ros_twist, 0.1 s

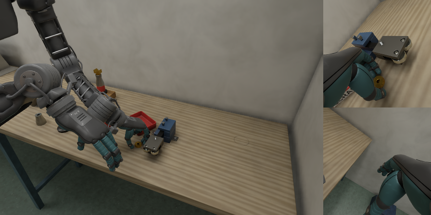R 459 -23 200, 0 0 -100, 100 0 0, 96, tips 15 -12 123, 21 106 124, 4 106 125, -13 107 122. L 429 211 18, 1 0 -100, -57 -82 -1, 36, tips 15 -21 125, 24 -72 125, 6 -72 125, -10 -40 66. Base. Camera 763 -308 597, -34 76 -56, 92 40 -1

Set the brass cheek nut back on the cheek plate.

right_twist: {linear: {x: 0.000, y: 0.000, z: 0.000}, angular: {x: 0.00, y: 0.00, z: 0.00}}
right_gripper: {position: 0.096}
right_thumb: {thumb_x: 0.000, thumb_y: 0.000, thumb_z: 0.000}
right_index: {index_x: 0.000, index_y: 0.000, index_z: 0.000}
right_middle: {middle_x: 0.000, middle_y: 0.000, middle_z: 0.000}
right_ring: {ring_x: 0.000, ring_y: 0.000, ring_z: 0.000}
left_twist: {linear: {x: -0.001, y: -0.004, z: -0.005}, angular: {x: 0.00, y: 0.00, z: 0.00}}
left_gripper: {position: 0.025}
left_thumb: {thumb_x: 0.000, thumb_y: 0.000, thumb_z: 0.000}
left_index: {index_x: 0.000, index_y: 0.000, index_z: 0.000}
left_middle: {middle_x: 0.000, middle_y: 0.000, middle_z: 0.000}
left_ring: {ring_x: 0.000, ring_y: 0.000, ring_z: 0.000}
cmd_vel: {linear: {x: 0.000, y: 0.000}, angular: {z: 0.00}}
